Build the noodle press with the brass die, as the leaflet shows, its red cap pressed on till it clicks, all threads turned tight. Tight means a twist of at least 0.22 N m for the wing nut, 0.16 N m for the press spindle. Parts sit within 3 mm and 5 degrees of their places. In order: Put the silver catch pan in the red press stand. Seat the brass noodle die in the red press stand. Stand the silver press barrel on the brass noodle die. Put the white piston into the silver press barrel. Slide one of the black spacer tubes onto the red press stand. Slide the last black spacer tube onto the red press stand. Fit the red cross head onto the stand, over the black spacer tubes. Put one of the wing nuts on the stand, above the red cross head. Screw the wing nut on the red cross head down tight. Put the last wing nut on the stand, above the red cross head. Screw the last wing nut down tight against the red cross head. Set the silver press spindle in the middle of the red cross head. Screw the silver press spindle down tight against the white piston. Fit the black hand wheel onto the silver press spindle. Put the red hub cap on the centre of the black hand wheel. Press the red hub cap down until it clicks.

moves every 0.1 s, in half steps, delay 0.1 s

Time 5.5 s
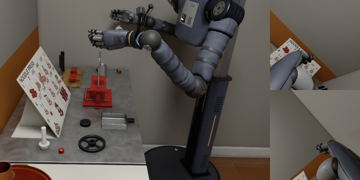C525 R485585685448502415418473550096t515488623i521606624m504606625r487607622l472604602e606606697 L477569532462505592591482538096t515512623i521394624m504394625r487393622l472396602e573617522

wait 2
Li501500500r500511501l500502501
Li502500500m501500500r500542494l502524507
Li502500500m502500500r502563467l506554496
Lr503549448l507560468
Lr502521458l505536455
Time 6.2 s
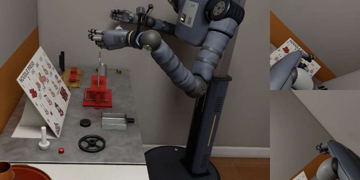C525 R485585685448502415418473550096t515488623i521606624m504606625r487607622l472604602e606606697 L477569532462505592591482538096t515512623i523395624m505394625r488440612l474425609e573617522

Ll501510466
hold
Lt500499500i500502501m500501500r500499495l500499494
R504514491503504495500 L506516501494502499500t500491501i500512501m500509500
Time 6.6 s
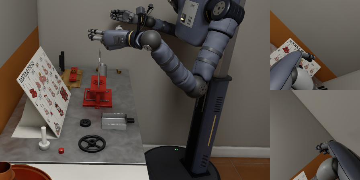C525 R485585685448502415418473550096t515488623i521606624m504606625r487607622l472604602e606606697 L477569532462505592591482538096t515512623i523395624m506394625r490460570l478462562e573617522

R511538478506510487500 L514540503485504499500t500488501i500514501m500512500
R517558466508516479500 L525562503476506499500t500485501i501511500m500512500
R518568458510520476500 L531576504470508498500t500487500i501510500m500512500
R517572455510520474500 L533582505466510497500t500494500i500504500m500511500
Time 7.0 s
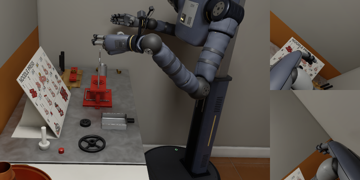C525 R487593681443509418419478554096t515488623i521606624m504606625r487607622l472604602e612603695 L480577533464514592591485538078t515500624i523409626m506406625r490460566l478461560e577618522

R516570459510520474500 L530580506466510497500t500495500i500504500m500505500
R516568459511520477500e479394634 L528578507465508499500t500497500i499500500
R518572458512520475500e446420625 L527580509465508499500t500487499i500505499m500504499r500500498l500500499
R518578460512522470500 L529582510465510499500t500498500i500500499m500501500r500501500l501500500
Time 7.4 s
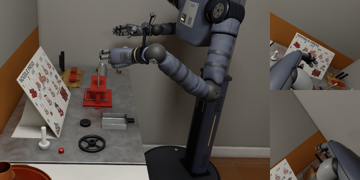C525 R490608672435526429425487565096t515488623i521606624m504606625r487607622l472604602e615586710 L487595534471538588594493534062t515491624i524414626m506415625r490460566l478461560e588620520

R518576460512522470500 L530582506465510499500t501489499i500507500m500507499r500500499l501500499
R516570459510520474500 L531582504466510497500t500505500i500500501m501500500r500500501l500500501
R501502503500500500500 L496486500506498501500
Lm500497501
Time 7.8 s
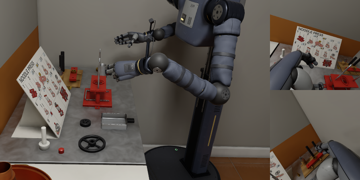C525 R492619667432538438431493572096t515488623i521606624m504606625r487607622l472604602e607583720 L493614534477559577596499529048t516483624i523419626m506420625r490460565l479461559e598621520

R499502502
hold
hold
B500500499
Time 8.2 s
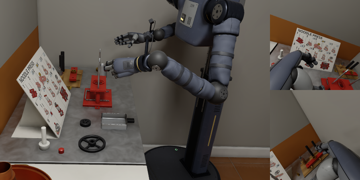C525 R493619667432539437430493571096t515488623i521606624m504606625r487607622l472604602e607583720 L491608535475552582595498531058t515490624i524417626m506417625r490460566l478461560e595621520

B500500490
B500500473
L499498502 B500500454
R501500503500502500500 L498498504 B500500442
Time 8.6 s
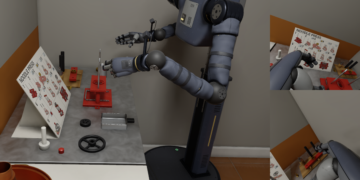C525 R494619670430538440433493574096t515488623i521606624m504606625r487607622l472604602e611583720 L489608538477552582596498528058t515490624i524417626m506417626r490460566l478461560e592621520

B500500439
B500500445
B500500457
B500500474
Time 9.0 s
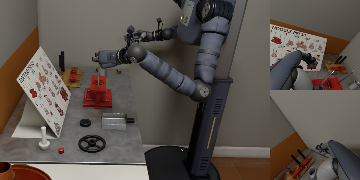C525 R506619687420538453447493585096t515488623i521606624m504606625r487607622l472604602e629583715 L477607558492552585599498511058t515490624i524417626m506417626r490460566l478461560e576621523

hold
R499500497 L502500496
hold
hold
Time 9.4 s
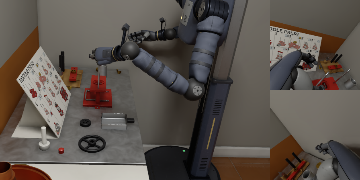C525 R509619691418538457451493587096t515488623i521606624m504606625r487607622l472604602e633583714 L475607564496552585600498507058t515490624i524417626m506417626r490460566l478461560e572621523

L500500500
hold
hold
L514522489496500500500
L529546476488500501500
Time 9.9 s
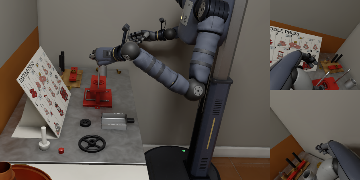C525 R509619691418538457451493587096t515488623i521606624m504606625r487607622l472604602e633583714 L475608563495552585600498507058t515490624i524417626m506417626r490460566l478461560e574621523

L544564466484500501500
L550572462482498500500
L552578461480498499500
L553580459479500501500
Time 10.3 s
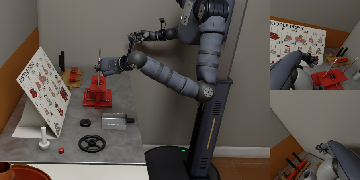C525 R509619691418538457451493587096t515488623i521606624m504606625r487607622l472604602e633583714 L483620557495560579600499507058t515490624i524417626m506417626r490460566l478461560e584621521

L553580459479500501500
L553580459478500500500
L553580459478500500500e563492508
L551578460479498501500
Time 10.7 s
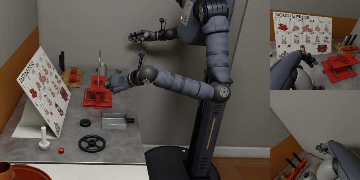C525 R509619691418538457451493587096t515488623i521606624m504606625r487607622l472604602e633583714 L494638548494572569600501508058t515490624i524417626m506417626r490460566l478461560e599619520

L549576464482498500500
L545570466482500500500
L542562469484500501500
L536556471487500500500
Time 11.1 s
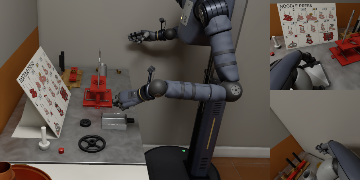C525 R509619691418538457451493587096t515488623i521606624m504606625r487607622l472604602e633583714 L506656538493582557600503508058t515490624i524417626m506417626r490460566l478461560e613616523

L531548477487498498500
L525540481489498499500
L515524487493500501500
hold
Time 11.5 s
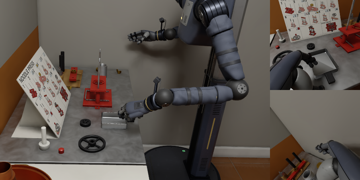C525 R509619691418538457451493587096t515488623i521606624m504606625r487607622l472604602e633583714 L512665534493586550600503509058t515490624i524417626m506417626r490460566l478461560e617615524

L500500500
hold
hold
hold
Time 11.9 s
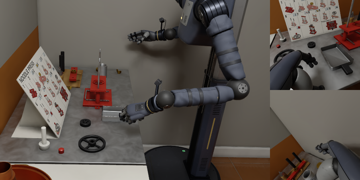C525 R509619691418539457451493587096t515488623i521606624m504606625r487607622l472604602e633583714 L512666533493587549600504509058t515490624i524417626m506417626r490460566l478461560e617615524

L498498526
L495500551
L494500562500502500500
L495498560
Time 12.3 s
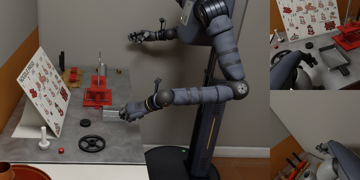C525 R509619691418539457451493587096t515488623i521606624m504606625r487607622l472604602e633583714 L512666538493587549600504509058t515490624i524417626m506417626r490460566l478461560e617616526

L496500554e498514537
L496500545
L498500528
hold
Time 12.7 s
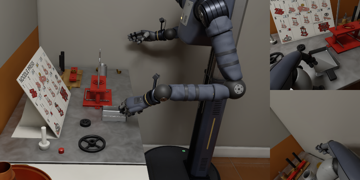C525 R509619691418538457451493587096t515488623i521606624m504606625r487607622l472604602e633583714 L511666549493587549600504508058t515490624i524417626m506417626r490460566l478461560e617619533

hold
L500500500
L501502503t500496501i500503500m500504500
L498514517t500494500i500502499m500503499l501500499
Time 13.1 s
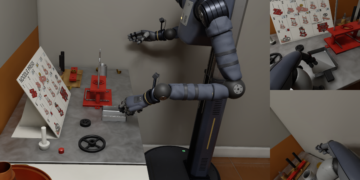C525 R509619691418538457451493587096t515488623i521606624m504606625r487607622l472604602e633583714 L511666551493587549600504508058t515490624i524417626m506417626r490460566l478461560e617619534

L498528532501500498500t501483498i500507499m500507498r500500498l501500498
L497532538t500497500i500502500m500502500r500500499l501500500
L497530534t500504500m500500501r500500501
L498528528r500500501l500500501
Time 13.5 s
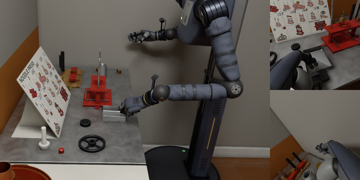C525 R509619691418538457451493587096t515488623i521606624m504606625r487607622l472604602e633583714 L510671556494586550600503508041t516478624i524422625m506423624r490460565l479461559e616620538

L498522521i500499500
L499512511
hold
hold
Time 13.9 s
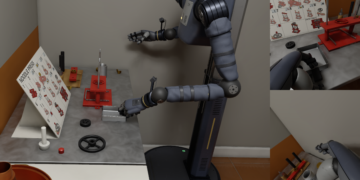C525 R509619691418538457451493587096t515488623i521606624m504606625r487607622l472604602e633583714 L510675561494586550600503508050t515486624i524421626m506421625r490460566l479461560e615622541

L500500500
Lt500495501i500504500m500504500
Li500505500m500505500
Lt500495500i500505500m500505500
Lt500495500i500506500m500505500
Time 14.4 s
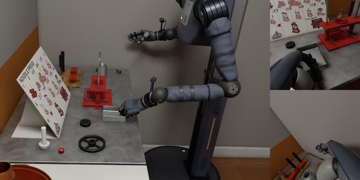C525 R509619691418538457451493587096t515488623i521606624m504606625r487607622l472604602e633583714 L510675561494586550600503508042t515481625i524425626m506425625r490460566l479461560e615622541

Lt500495500i500506500m500505500
Lt500496500i500506500m501500500
Lt500492498i500504499m500504499
Lt502475493i499512497m500512496r500500497l500500498
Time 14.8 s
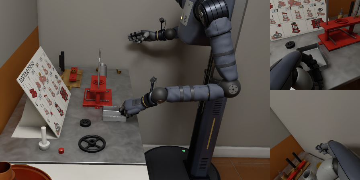C525 R509619691418538457451493587096t515488623i521606624m504606625r487607622l472604602e633583714 L510675561494586550600503508036t515479625i524429626m507428626r490460566l479461560e615622541

Lt504460484i498520493m499519492l501500497
Lt505458481i497522492m499520491r500500497
L500496500t505457481i497524492m499522491r500500497l501499497
L501474503r500500497
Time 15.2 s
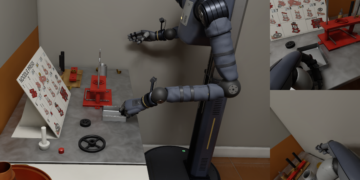C525 R509619691418538457451493587096t515488623i521606624m504606625r487607622l472604602e633583714 L510675561494586550600503508032t515476624i524430625m507430625r490460562l479461556e615622541

L502454510r500500497l500500498
L508454539r500500497l500500498e515494501
L515466570e520492501
L520476592502498501500r500499498l500499498e522494515
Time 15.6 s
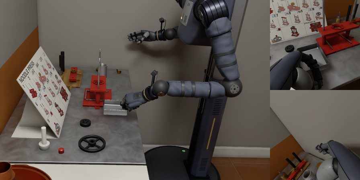C525 R509619691418539457451493587096t515488623i521606624m504606625r487607622l472604602e633583714 L511668567494587550600502508032t516476624i525430625m507430625r490460559l479460554e617621542

L521482602e519496525
L522484604e515496523
L521484602499500502500r500499498l500499499e509498522
L521486595e506500523
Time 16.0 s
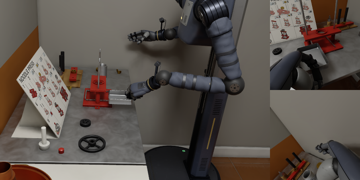C525 R509619691418539457451493587096t515488623i521606624m504606625r487607622l472604602e633583714 L516664588493586550600503509032t516476624i525430625m507430625r490459558l479459552e621620546

L517488584e501502525
L507494572r499498499l500499499e489506519
L492502558502498501500e472512507
L474510534e456518490
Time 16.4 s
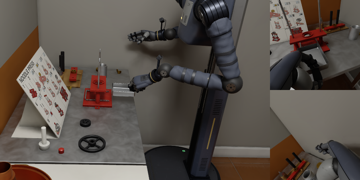C525 R509619691418538457451493587096t515488623i521606624m504606625r487607622l472604602e633583714 L518662605493586550600503509032t516476624i525430625m507430625r490457556l478458551e621621551

L465516512e451518478
L474512498e467512482
Le487504491
hold
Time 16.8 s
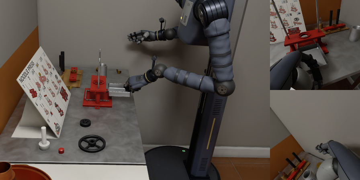C525 R509619691418539457451493587096t515488623i521606624m504606625r487607622l472604602e633583714 L513665608493586550599503510032t516476624i525430625m507430625r490457556l478458551e612624548

hold
L500498500499500502500
hold
L494502499e491502496
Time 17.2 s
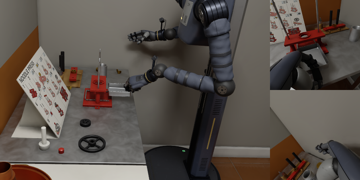C525 R509619691418538457451493587096t515488623i521606624m504606625r487607622l472604602e633583714 L513665608492586550599503510032t516476624i525430625m507430625r490457556l478458551e612624548

L481506497497498501500e473506487
L469510496e458510477
L462510495497500501500e449510473
L462506495e451508476
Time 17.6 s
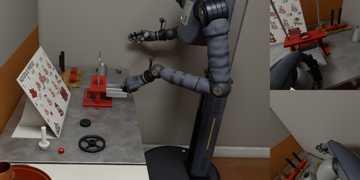C525 R509619691418538457451493587096t515488623i521606624m504606625r487607622l472604602e633583714 L508667608492587549599503511032t516476624i525430625m507430625r490457556l478458551e607625546

L469504496e464504487
L481504497
L492500498
hold
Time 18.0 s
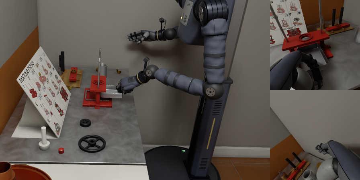C525 R509619691418539457451493587096t515488623i521606624m504606625r487607622l472604602e633583714 L502668607492587548599503510032t516476624i525430625m507430625r490457556l478458551e599626542

hold
L486506497501500503500
L470514497
L462518497503498504500
L462518497t506457481i496524492
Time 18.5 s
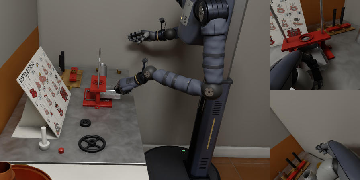C525 R509619691418538457451493587096t515488623i521606624m504606625r487607622l472604602e633583714 L499669607492587549599504510032t516476624i525430625m507430625r490457556l478458551e596627543

L466512497
L470504497501500503500
L483500498
hold
